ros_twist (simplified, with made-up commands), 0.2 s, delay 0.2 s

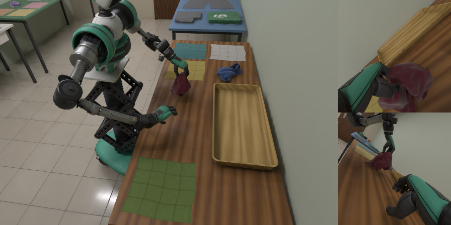R 382 -264 851, 28 46 -85, 45 72 53, 49, tips 15 15 124, 21 79 126, 4 79 126, -13 80 122, -27 82 109. L 418 32 913, 3 0 -100, -99 10 -3, 6, tips 16 -38 125, 21 -57 125, 4 -60 125, -12 -53 121, -27 -55 109. Base. Camera 566 -1150 1680, -14 74 -66, 99 16 -3

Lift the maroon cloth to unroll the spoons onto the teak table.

right_twist: {linear: {x: 0.000, y: 0.000, z: 0.000}, angular: {x: 0.00, y: 0.00, z: 0.00}}
right_gripper: {position: 0.049}
right_thumb: {thumb_x: 0.000, thumb_y: 0.000, thumb_z: 0.000}
right_index: {index_x: 0.000, index_y: 0.000, index_z: 0.000}
right_middle: {middle_x: 0.000, middle_y: 0.000, middle_z: 0.000}
right_ring: {ring_x: 0.000, ring_y: 0.000, ring_z: 0.000}
right_little: {little_x: 0.000, little_y: 0.000, little_z: 0.000}
left_twist: {linear: {x: 0.005, y: 0.014, z: 0.022}, angular: {x: 0.00, y: 0.00, z: 0.00}}
left_gripper: {position: 0.004}
left_thumb: {thumb_x: 0.000, thumb_y: 0.000, thumb_z: 0.000}
left_index: {index_x: 0.000, index_y: 0.000, index_z: 0.000}
left_middle: {middle_x: 0.000, middle_y: 0.000, middle_z: 0.000}
left_ring: {ring_x: 0.000, ring_y: 0.000, ring_z: 0.000}
left_little: {little_x: 0.000, little_y: 0.000, little_z: 0.000}
cmd_vel: {linear: {x: 0.000, y: 0.000}, angular: {z: 0.00}}
